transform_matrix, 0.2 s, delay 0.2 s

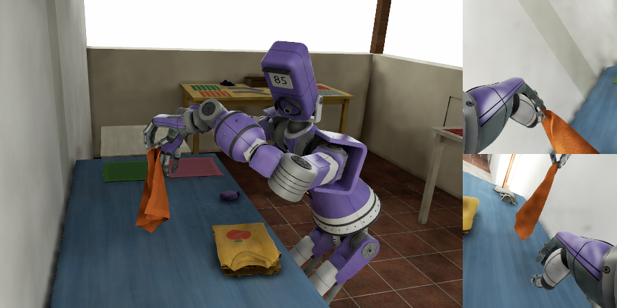R 518 -180 982, 6 7 -100, 70 70 9, 29, tips 15 25 124, 21 69 125, 4 69 125, -13 69 122. L 597 71 1171, 43 -25 -87, -75 44 -50, 0, tips 15 -44 123, 22 -58 126, 4 -56 124, -13 -52 122. Base. Camera 713 1268 1560, -27 -91 -32, -96 27 5
right matrix: -0.708 0.703 0.063 0.518 0.706 0.705 0.067 -0.180 0.003 0.092 -0.996 0.982; gripper: 0.029; thumb: 0.015 0.025 0.124; index: 0.021 0.069 0.125; middle: 0.004 0.069 0.125; ring: -0.013 0.069 0.122
left matrix: -0.509 -0.748 0.426 0.597 -0.861 0.441 -0.254 0.071 0.002 -0.495 -0.869 1.171; gripper: 0.000; thumb: 0.015 -0.044 0.123; index: 0.022 -0.058 0.126; middle: 0.004 -0.056 0.124; ring: -0.013 -0.052 0.122
base: 0.000 0.000 0.000

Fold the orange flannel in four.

left matrix: -0.509 -0.748 0.426 0.597 -0.861 0.441 -0.254 0.071 0.002 -0.496 -0.869 1.172; thumb: 0.018 -0.063 0.113; index: 0.020 -0.043 0.119; middle: 0.004 -0.050 0.122
